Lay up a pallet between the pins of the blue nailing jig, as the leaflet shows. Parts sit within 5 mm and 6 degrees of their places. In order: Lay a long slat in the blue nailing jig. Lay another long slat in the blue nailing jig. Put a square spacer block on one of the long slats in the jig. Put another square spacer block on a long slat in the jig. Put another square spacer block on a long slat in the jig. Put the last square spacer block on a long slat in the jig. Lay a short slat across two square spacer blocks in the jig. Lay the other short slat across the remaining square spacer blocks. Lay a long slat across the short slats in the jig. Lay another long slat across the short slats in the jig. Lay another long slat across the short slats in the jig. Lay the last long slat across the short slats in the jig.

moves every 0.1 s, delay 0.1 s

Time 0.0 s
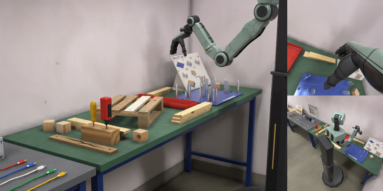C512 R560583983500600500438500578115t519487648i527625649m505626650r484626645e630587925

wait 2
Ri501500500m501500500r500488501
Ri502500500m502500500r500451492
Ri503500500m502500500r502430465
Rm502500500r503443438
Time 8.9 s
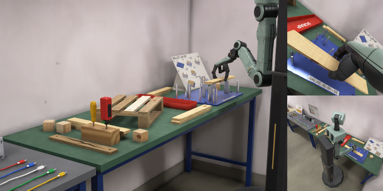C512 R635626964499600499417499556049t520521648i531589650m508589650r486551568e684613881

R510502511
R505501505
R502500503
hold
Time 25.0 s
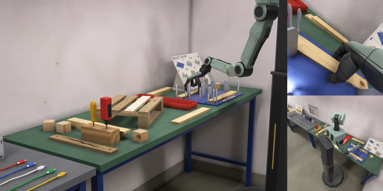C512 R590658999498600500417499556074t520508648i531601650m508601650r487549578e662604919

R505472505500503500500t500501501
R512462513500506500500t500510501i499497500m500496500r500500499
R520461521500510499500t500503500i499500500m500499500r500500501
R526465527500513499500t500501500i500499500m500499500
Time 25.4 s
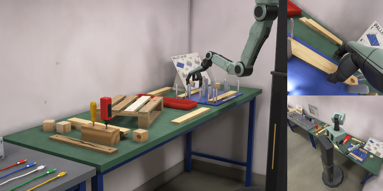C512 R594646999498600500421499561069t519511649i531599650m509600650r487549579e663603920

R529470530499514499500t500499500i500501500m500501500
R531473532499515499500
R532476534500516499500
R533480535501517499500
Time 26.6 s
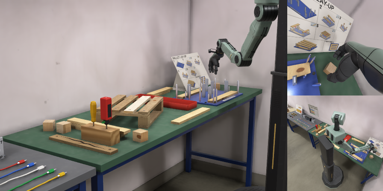C512 R637628999500600499485501599070t519511649i530600650m509600650r487549580e667590945

R519524520501510499500
R509519510501505499500
R503512503
R500507500
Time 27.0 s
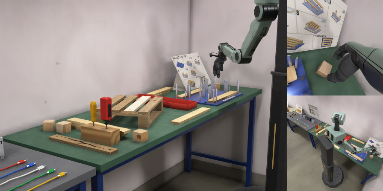C512 R645637999500600499497501600070t519511649i530600650m509600650r487549580e669586950

R499505499
R499502500
R500501500
hold
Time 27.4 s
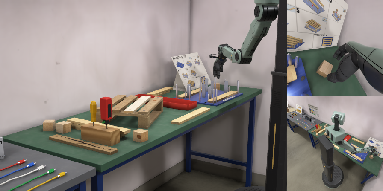C512 R645638999500600500497500600070t519511649i530600650m509600650r487549580e669586950

hold
R500512500
R500525500
R500533500
R500532501
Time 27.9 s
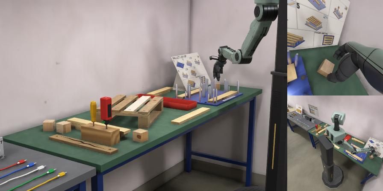C512 R645644999500600500497500600070t519511649i530600650m509600650r487549580e669586950

R501526500
R501517499
R500508499
hold
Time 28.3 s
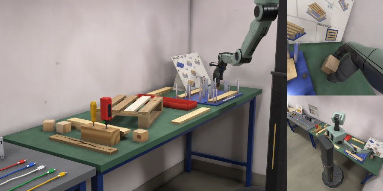C512 R645654999500600500497500600070t519511649i530600650m509600650r487549580e669585951

hold
Ri500499500m500498500
Rt500504500i500495500m500495500
Rt500507500i500492500m500492500
R500500500t500510500i500490500m500490500
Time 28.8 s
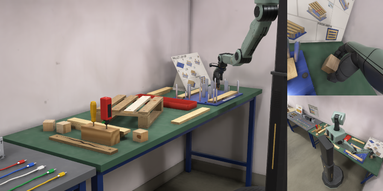C512 R645656999500600500497500600065t519513649i530597650m509597650r487549580e668585951

Rt500511500i500495500m500495500
Rt500503500i500495500m500495500
Rt501505499i500496499m499496499r500500499
Rt502521496i499488498m499489497r500500497
Rt503537490i498482496m499483494r500500496
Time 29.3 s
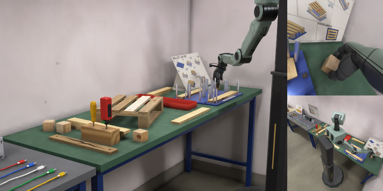C512 R645656999500600500497500600051t519519649i531589650m508589650r487549579e668585951

Rt503540489i498481496m499482494r500500496
R500497500t503540488i498478495m499479494r500500497
R500484499t503538489m500480494r500500497
R498469498500501500500t503535491i499480496m500482495r500500497
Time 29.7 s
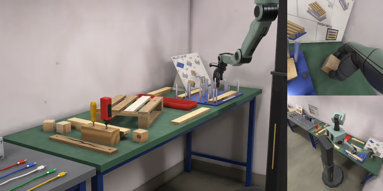C512 R645655999500600500497500600048t519521649i530589650m508589650r487549574e668585951

R494456495500504500500t502531492i499483496m500484495r500501497
R489450492500507500500t502527494i499485497m499486496r500501497
R482451486499511500500t501523496i499488498m499488497r500501497
R476457480499514500500t501520496i499489498m500490497r500501497
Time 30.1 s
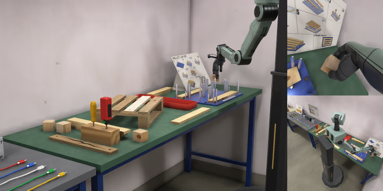C512 R641635999500600501505499600049t519520649i531588650m508589650r487550571e667588948

R471467477499517500500t501518497i499490499m500491498
R469478476499519500500r500501498
R469488475499519499500t502523496i499488498m499489497r500501499
R470495475499519499500t502524496m499488497
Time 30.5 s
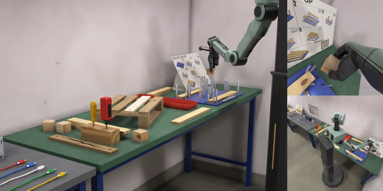C512 R629623999499600501531499595050t519520649i531588650m508589650r487551567e659588944

R472500478499517500500t502523496
R476502481499514500500m500489497
R484503487499510499500
R491502493500506499500
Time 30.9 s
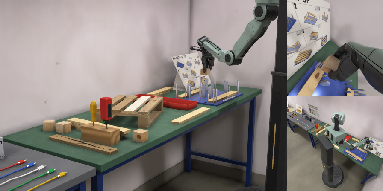C512 R619623999500600501553500585049t519520649i531588650m508588650r487551567e650587941

R495501497t502522496i499489498m499490497
R497500498499501500500
hold
hold
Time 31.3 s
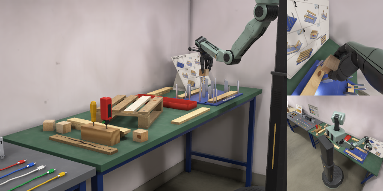C512 R617624999500600500556500583049t519520649i531588650m508588650r487551567e647586941

hold
R500508500500500501500
R501517500501500502500
R501524500
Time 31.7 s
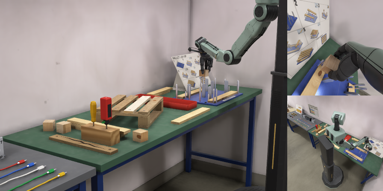C512 R617626999499600500556500583049t519520649i531588650m508588650r487551567e647586941

R500528500
R500531500
R500530500
R500527500
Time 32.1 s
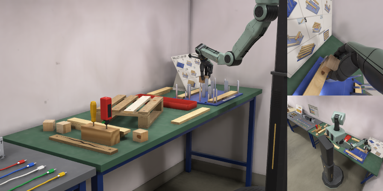C512 R617639999499600500556500583049t519520649i531588650m508588650r487551567e649588939

R500524499
R500517499
R500509500
R500504500
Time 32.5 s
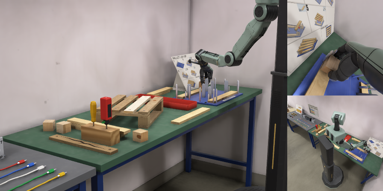C512 R617648999499600500556500583049t519520649i531588650m508588650r487551567e649589939

R500502500
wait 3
Rt501512499i499494499m500495499
Rt500501500i500499500m500499500
Rt500499500i500501500m500501500
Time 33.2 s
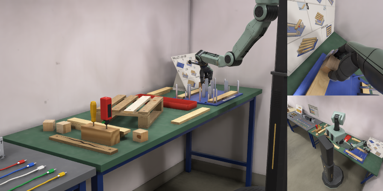C512 R617649999499600501556500583050t519519649i531588650m508588650r487551567e649589939

R500500499
Rt500500499i500501500m500501500
R499500499i500501500m500501500
Rt500496500i500506500m500505500r500500501
Rt500493500i500510499m500510499r500498506
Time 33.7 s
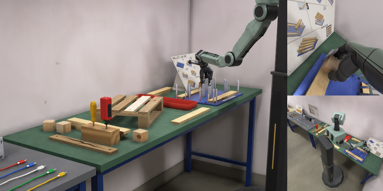C512 R617649999499600501556500583054t519517648i531590650m508590650r487551567e649589939

Ri500510500m500510500r500497508
R500498500t500497500i500505500m500506500r500497508
R500486500r500499506
R500471500t501501500r500500504
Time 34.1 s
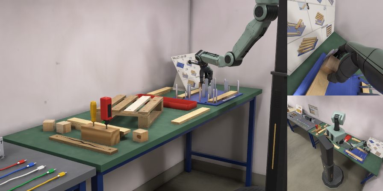C512 R616649999499600501556500583071t519511648i531601650m508601650r487548575e649589939

R499459502500498500500
R498452505500495500500
R496452509500490500500
R493458512499486499500
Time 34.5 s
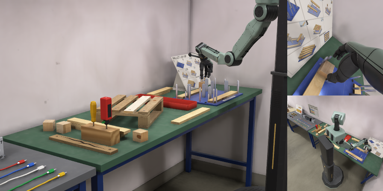C512 R616635999498600501554500584070t520511648i531601650m508601650r487548579e649588939

R492470514499484499500
R491480514500482499500
R491486514500482500500
R490489514500482500500
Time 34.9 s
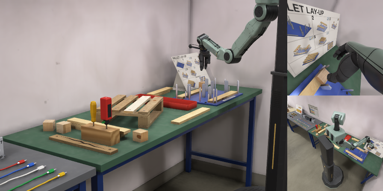C512 R612618999500600500531500595070t520511648i531601650m508601650r487548579e648584944

R490490514500482500500
R491491514500483500500
R491490514501483501500
R491490514501482501500
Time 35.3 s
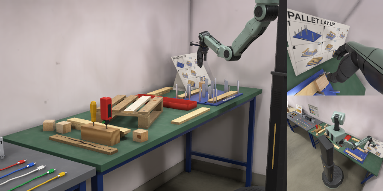C512 R608613999501600500504500600070t520511648i531601650m508601650r487548579e649580949

R491490514500482501500
R491490514500482501500
R491490514500482501500
R491490514500483500500
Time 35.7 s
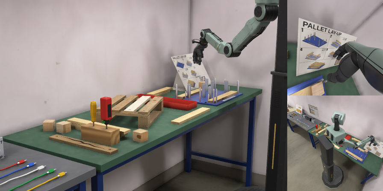C512 R604609999500600500477500597070t520511648i531601650m508601650r487548579e650574955

R492492512501485500500
R493493510501487501500
R495495507500491501500
R497496505500494501500
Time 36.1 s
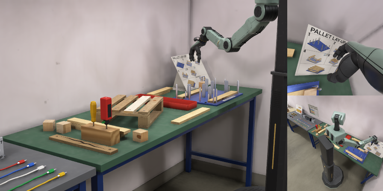C512 R600605999500600500454500589070t520512648i531601650m508601650r487548579e650566962

hold
hold
hold
B499500501
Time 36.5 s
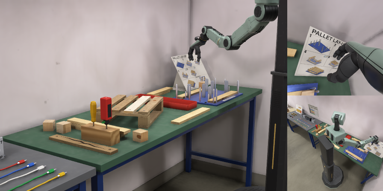C512 R599604999500600500450500586070t520512648i531601650m508601650r487548579e651564963

B498500504
B496500509
B493500514
B491500519
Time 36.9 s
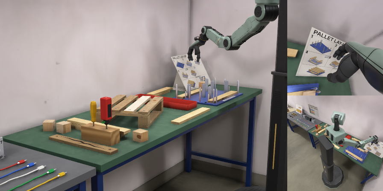C512 R597605999500600500449500586070t520512648i531601650m508601650r487548579e650564962

B489500524
R499499499 B486500528
B484500532
B482499536
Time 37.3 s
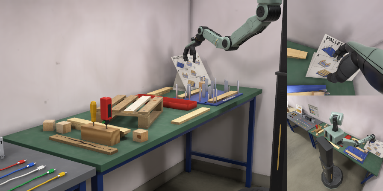C512 R587605999500600500443500582070t520512648i531601650m508601650r487548579e647564955

B480499541
R499500499 B478499543
B477499546
B475499551
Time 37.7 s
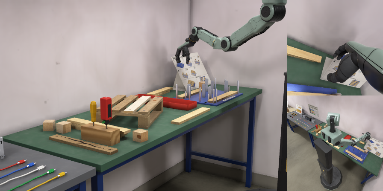C512 R573604999500600500435500576070t520512648i531601650m508601650r487548579e642564942

R500499499 B473499555
B471498557
B470498560
B469498561
